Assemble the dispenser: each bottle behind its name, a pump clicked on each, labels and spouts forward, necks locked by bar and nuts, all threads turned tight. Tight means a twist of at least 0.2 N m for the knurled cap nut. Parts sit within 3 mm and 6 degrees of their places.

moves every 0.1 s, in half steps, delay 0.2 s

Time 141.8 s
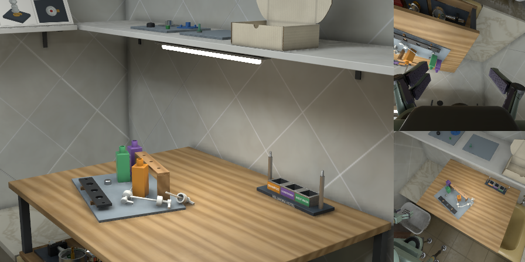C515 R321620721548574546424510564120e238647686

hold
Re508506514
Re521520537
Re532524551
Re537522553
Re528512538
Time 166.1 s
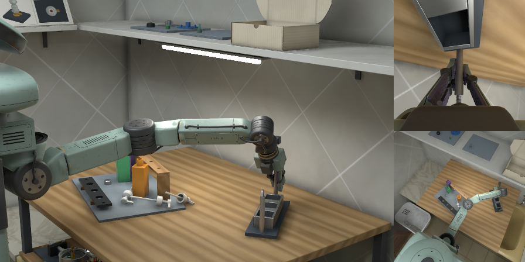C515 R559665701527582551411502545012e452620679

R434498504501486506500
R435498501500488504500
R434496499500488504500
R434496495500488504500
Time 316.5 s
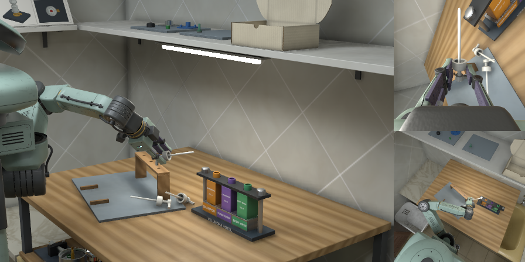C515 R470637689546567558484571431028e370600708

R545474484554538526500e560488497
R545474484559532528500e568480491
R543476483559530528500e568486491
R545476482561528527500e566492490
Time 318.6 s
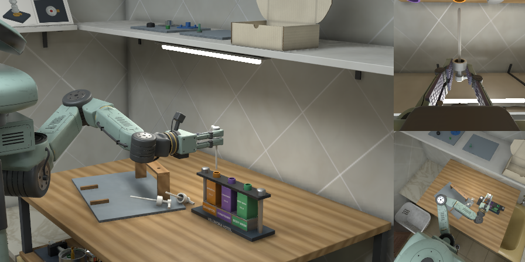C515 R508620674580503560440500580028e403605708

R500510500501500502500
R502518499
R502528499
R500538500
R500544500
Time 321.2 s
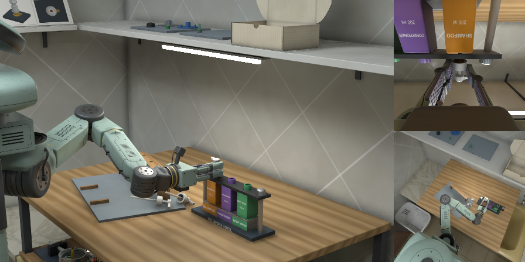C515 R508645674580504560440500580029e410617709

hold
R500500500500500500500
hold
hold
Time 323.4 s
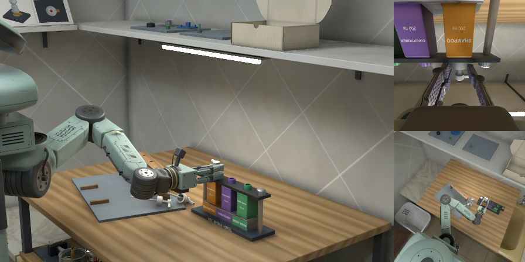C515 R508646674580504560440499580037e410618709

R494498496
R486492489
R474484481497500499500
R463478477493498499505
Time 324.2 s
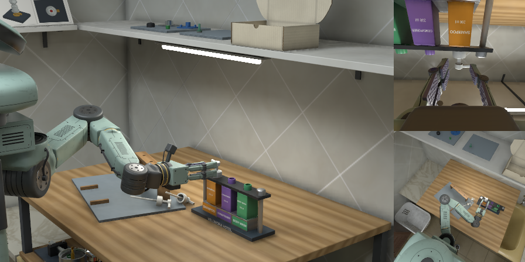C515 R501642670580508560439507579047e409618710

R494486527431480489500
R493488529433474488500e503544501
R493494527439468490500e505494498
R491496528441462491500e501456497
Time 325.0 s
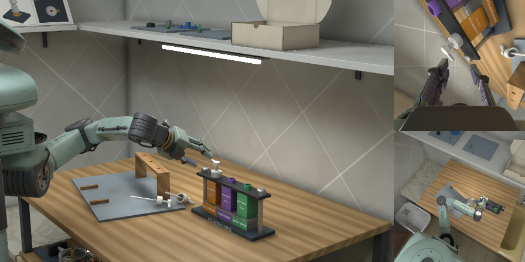C515 R497637680561554558427567514047e404627712

R489502529445446501500e485432487
R490502526445446499500e490466493
R492502526446448498500e492484497
R491502528445446499500e494500501
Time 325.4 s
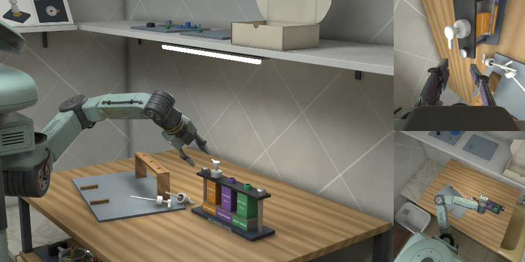C515 R495637687539576551434562458047e401609710

R490502526447448500500e498516505
R490504526447446500500e493504503
R494510525451446503500e492498501
R493514523457444506500e503506501
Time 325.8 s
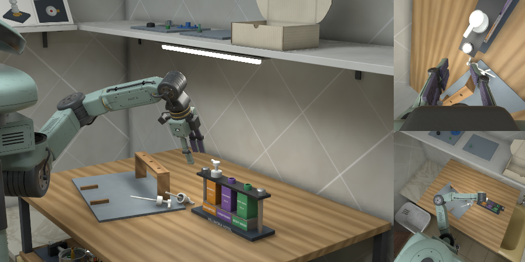C515 R493638692524593529460537416047e400609710

R493524523462442513500e513514501
R494530520468440517500e520514500
R493538519473440523500e519492494
R493546519476438530500e526486488
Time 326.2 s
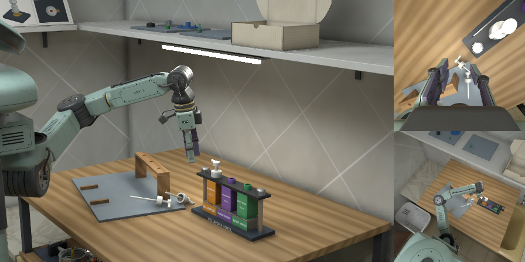C515 R491641697512599504499504400047e400610710

R493550519482438532500e535502491
R492554517483438536500e541518493
R493554514483440536500e539508489
R495550513483442536500e538508487
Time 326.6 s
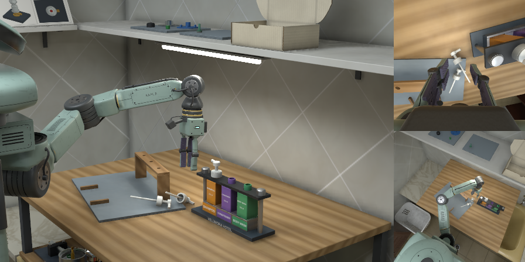C515 R490650701493599487545492411047e406609708

R496536511488456527500e529512491
R497526508492472517500
R498514505495484509500
hold
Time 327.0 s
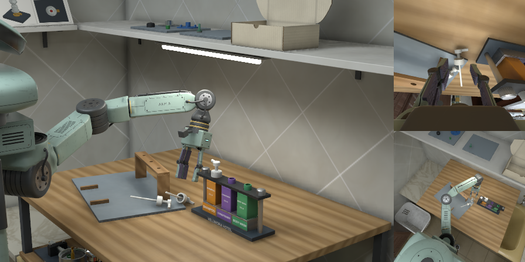C515 R489660704478593470578498437047e414612706

R500500500
hold
hold
R498506496
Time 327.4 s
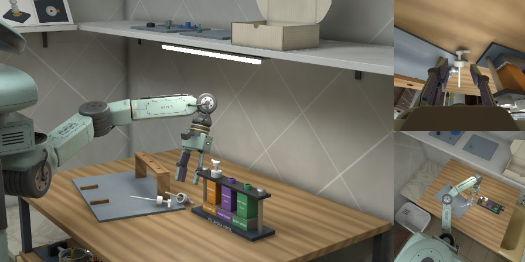C515 R489662705476591466582500443047e415614706

R495514494
R493528490
R490540487
R489546485
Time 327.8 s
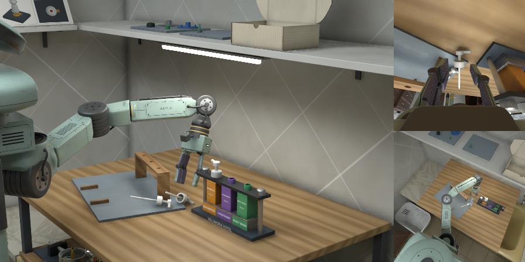C515 R488664704476591467582500442047e414614707

R489542485
R492530488e489506505
R495520494
R498508496
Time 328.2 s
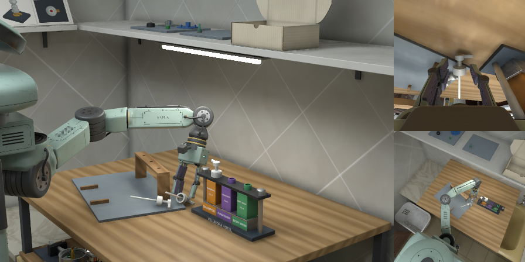C515 R486673701476591466582500442047e411619709

R499504498
hold
R500500500500500500474
hold
hold
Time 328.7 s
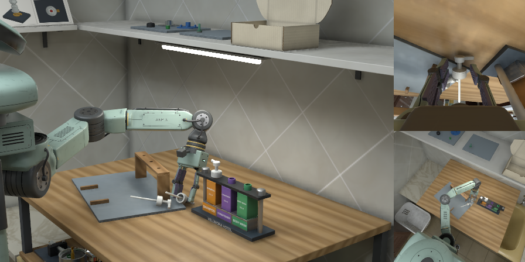C515 R485675700476591466582500442047e410619709

hold
hold
hold
hold
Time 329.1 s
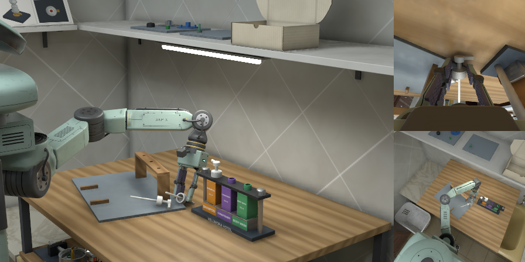C515 R485675700476591466582500442032e410619709

hold
hold
hold
R500490500
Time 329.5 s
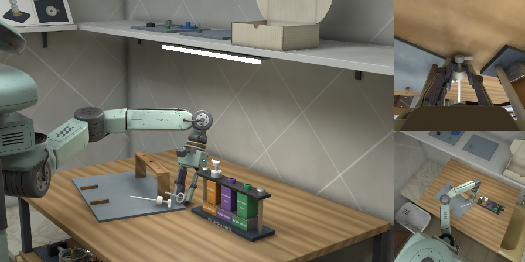C515 R485675700476591466582500442030e410619709

R500476500502500499490
R502454499
R503434497505500496500
R510414489517502484500e483440492
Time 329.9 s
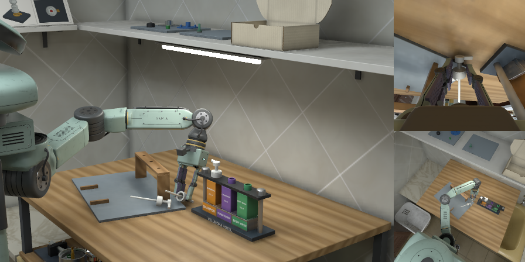C515 R485673700477591467582500442029e410618709

R518400481530504473500e464420488
R523386474538506463500
R527384468543506459500e455438487
R531392466544506456500e464464492
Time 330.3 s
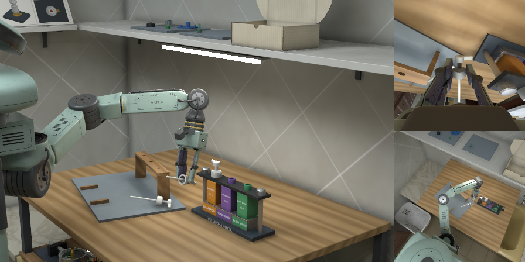C515 R487656698487597479581498441029e406606707

R533400465546506455500e478490501
R534416463547506454500e488500503
R537432459547508453500e498510505
R539450456547508454500e503504501
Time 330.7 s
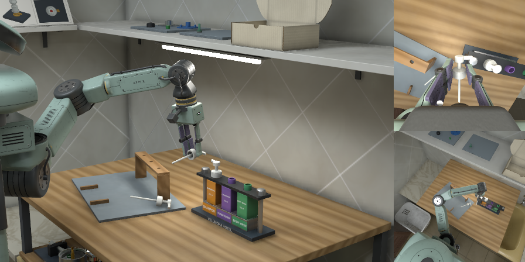C515 R494632691518598511577493436029e398597706

R539466456546506455500e516512502
R541480451547506454500e524512500
R541490451549506454500e538522501
R542494448548506452500e545512493
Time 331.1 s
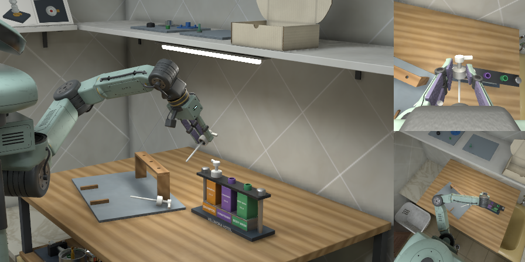C515 R502620682550577541570492430029e399598706

R542496446548506452500e548500485
R542494446549508454500e562512481
R540494447547508454500e569514478
R534498454541506460500e567514474
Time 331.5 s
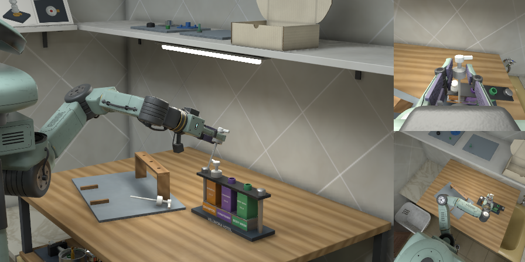C515 R510619671572537559565494424029e409600704

R527504462534504467500e560528482
R514510478518504481500e534532493
R506512493506502493500e514518498
R500506500502500499500e503506501
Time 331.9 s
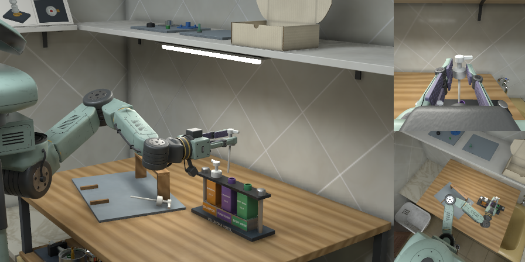C515 R517619660580497560560500420029e423604700

R500502500
hold
hold
hold
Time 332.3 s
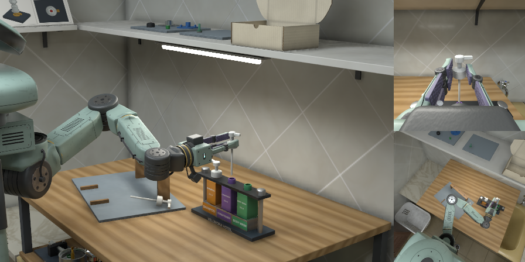C515 R518620660580492560560500420029e424607699

hold
hold
hold
R500498500
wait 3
R500506500
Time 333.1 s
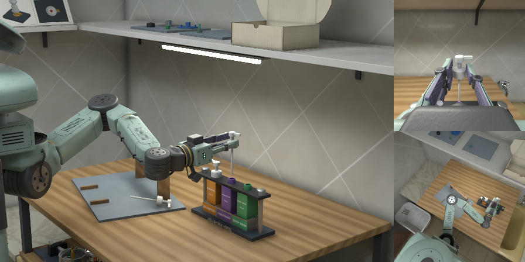C515 R518620660580493560560500420029e424607699

R502514499499500503500
R502528499
R500540500
R500552500e513520499
R501560502e514522498
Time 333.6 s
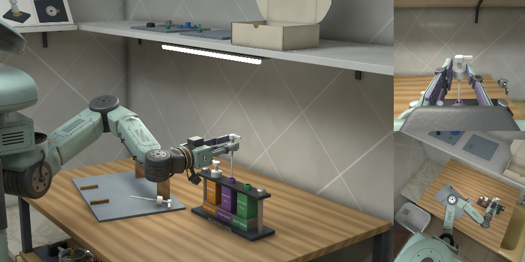C515 R518623659580494560560500420029e425609700

R500564500e515528500
R500562500e515532500
R498550501498500501500e511526500
R498532501
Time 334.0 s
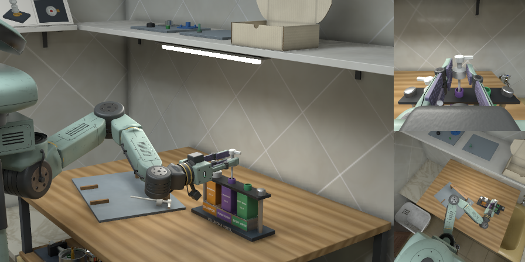C515 R518635660580493560560500420030e428614699

hold
R500504500
hold
hold
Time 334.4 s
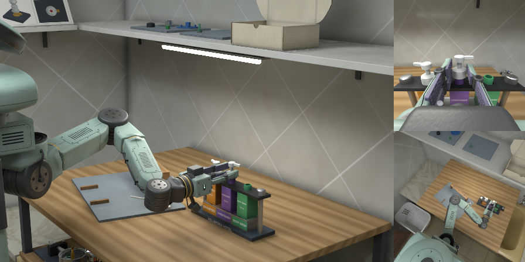C515 R518643660580494560560500420031e430618699

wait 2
R500502500
R500506500
R500510500
R500510500
R500510500
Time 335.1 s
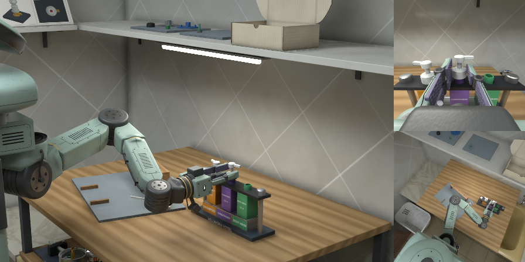C515 R518644660580494560560500420031e430618699

hold
R502504499
hold
hold
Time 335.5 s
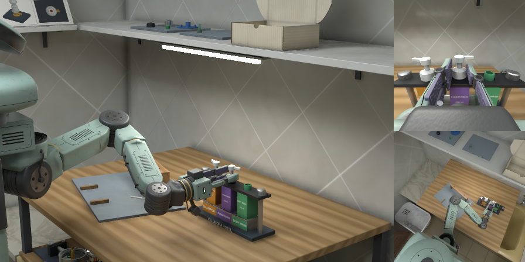C515 R518646660580494560560500420031e430620699

hold
R498500501500500500511
hold
R500500500
hold
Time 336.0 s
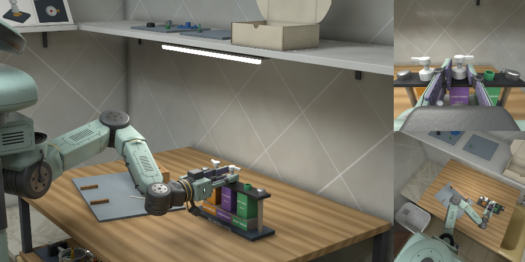C515 R518646660580494560560500420033e431620699

R497498497
R490496492
R477492484e503492497
R465486476499500503500e501486497
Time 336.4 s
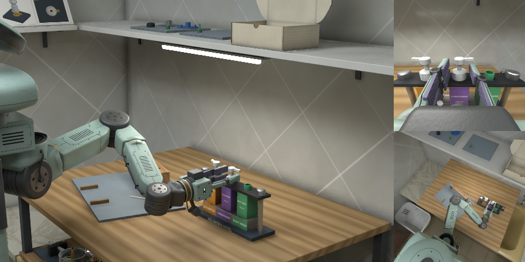C515 R518646659580494560560500420042e431620699

R458484486495502513497
R457492506490506531500
R459498525487512543500e405476547
R460502538482514552500e384472548
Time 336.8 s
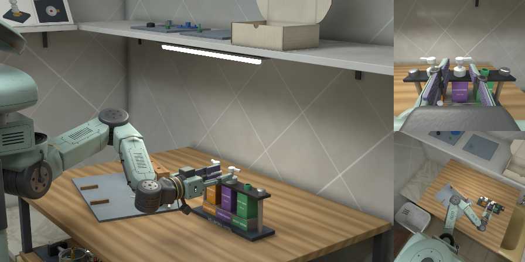C515 R511643656581499559559501419041e429618700

R461504544480514557500e378476542
R459506545479514560500e385482532
R459506545479514560500e405486519
R459504545479516560500e424488510
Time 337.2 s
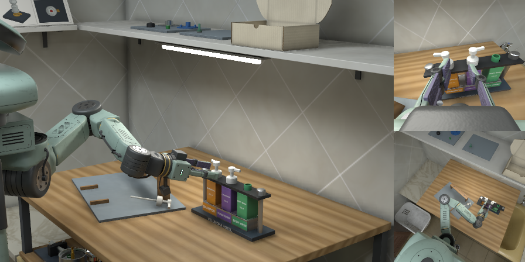C515 R503644663579535550549511414039e407613709

R459506545479516560500e447490504
R458512543479514560500e472492502
R458520543479514560500e491496500
R457526541479516560500
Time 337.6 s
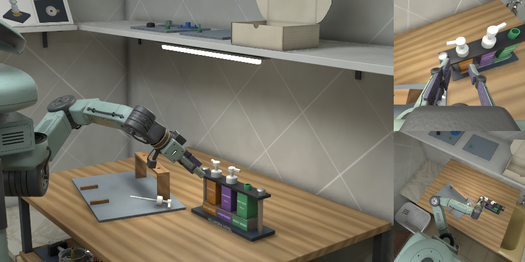C515 R494644673560572534533516407039e390610712

R457536541479516560500
R459542540481514559500
R461548540481514559500e540502495
R464550536482514557500e539482489
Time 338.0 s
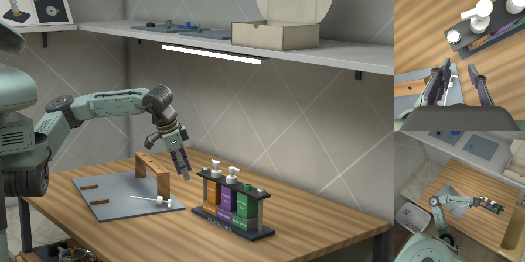C515 R485650682526595516516512402039e390611712

R468546532485512549500e536482488
R477532521491508533500e527492492
R486518513497504517500e516488493
R495506504501502506500
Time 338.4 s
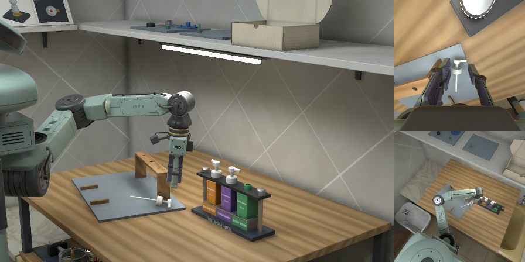C515 R477660690487599501503502400039e398609710

hold
hold
hold
hold
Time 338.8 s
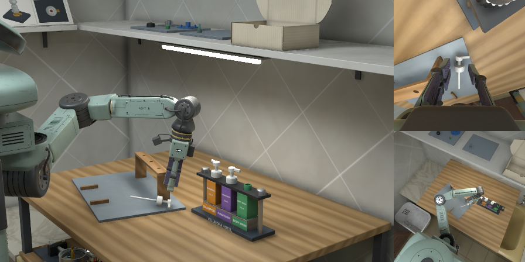C515 R475662691479598500501500400039e400608710

R496506502
R492514501
R487526499
R481536497
R478540499
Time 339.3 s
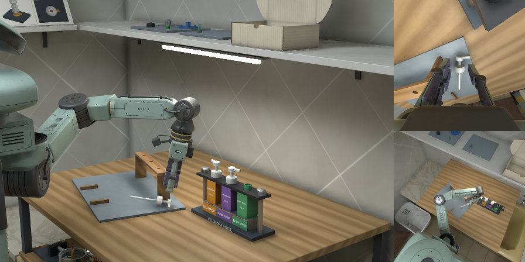C515 R475663691479598500501500400039e399609710

R478538499
R484530498
R489520500
R494510501
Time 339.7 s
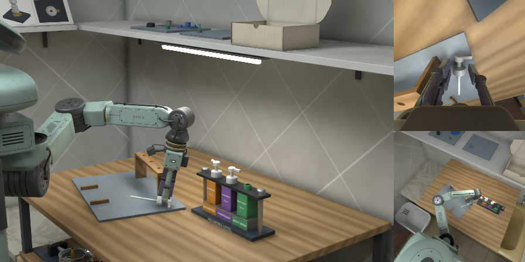C515 R470671691479598500501500400039e395613712

hold
hold
R502500499500500500482
hold
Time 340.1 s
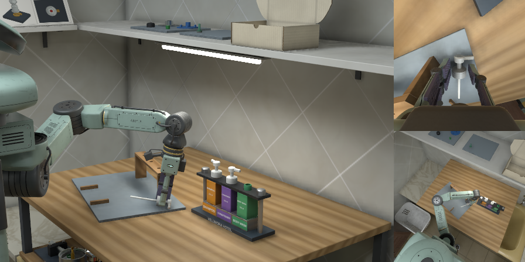C515 R469674691479598500501500400039e394614713

hold
hold
hold
hold
